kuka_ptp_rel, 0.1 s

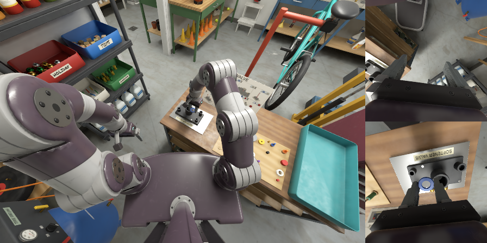R joints -13 46 16 86 1 33 46, 492 -89 143, -1 0 -100, 56 83 -1, 39. L joints 19 -12 21 143 0 28 -19, 236 248 280, 0 0 -100, 0 100 0, 94. Torso joints 848. Base. Camera 8 -1 856, 48 -1 -88, -3 -100 0

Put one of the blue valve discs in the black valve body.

R: PTP_REL {A1 -0.54, A2 2.29, A3 -1.01, A4 -2.90, A5 -0.02, A6 1.61, A7 0.57}
R: GRIP(35.5)
